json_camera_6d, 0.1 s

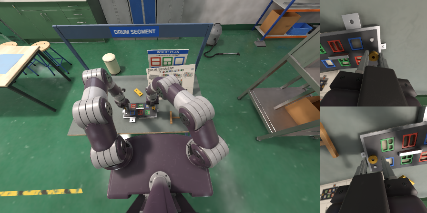R -60 0 909, 0 49 87, -100 3 -2, 44. L -294 10 912, 0 49 87, -96 -24 13, 29. Base. Camera 883, 0 -48 -88
{"right": {"position": [-0.060, 0.000, 0.909], "rotation": [0.031, 0.872, -0.488, -1.000, 0.026, -0.018], "gripper": 0.044}, "left": {"position": [-0.294, 0.010, 0.912], "rotation": [-0.274, 0.839, -0.469, -0.962, -0.240, 0.134], "gripper": 0.029}, "base": [0.000, 0.000, 0.000]}

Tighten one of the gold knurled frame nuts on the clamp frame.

{"right": {"position": [-0.060, 0.000, 0.909], "rotation": [0.031, 0.872, -0.488, -1.000, 0.025, -0.018], "gripper": 0.044}, "left": {"position": [-0.293, 0.011, 0.915], "rotation": [-0.275, 0.839, -0.469, -0.962, -0.240, 0.134], "gripper": 0.000}, "base": [0.000, 0.000, 0.000]}
